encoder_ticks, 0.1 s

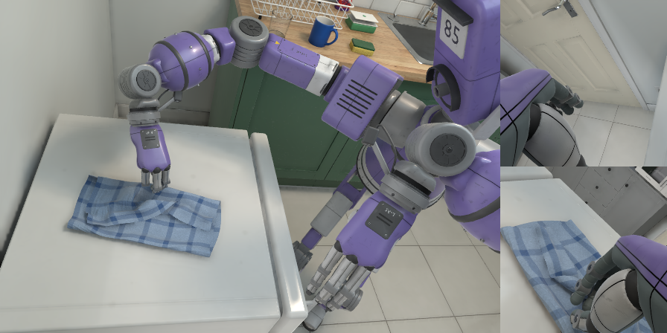R joints -33 106 57 72 138 -68 -75, 517 -429 892, 2 4 -100, 49 87 5, 3, tips 15 38 123, 23 56 124, 6 56 124, -10 40 66. L joints 143 17 -80 98 -106 96 -102, 531 -34 1069, 0 0 -100, -100 0 0, 96, tips 15 12 123, 21 -106 124, 4 -106 125, -13 -107 122. Torso joints 322. Camera 872 -67 1510, -64 -29 -71, -59 77 23
1669,3257,2697,2866,3619,1271,1190,3,15,38,123,23,56,124,6,56,124,-10,40,66,3673,2241,1132,3158,840,3143,890,96,15,12,123,21,-106,124,4,-106,125,-13,-107,122,322

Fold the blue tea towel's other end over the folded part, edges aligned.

1644,3269,2694,2842,3637,1284,1168,0,16,43,121,22,53,123,6,53,123,-10,40,64,3673,2241,1132,3157,840,3143,890,96,15,12,123,21,-106,124,4,-106,125,-13,-107,122,322
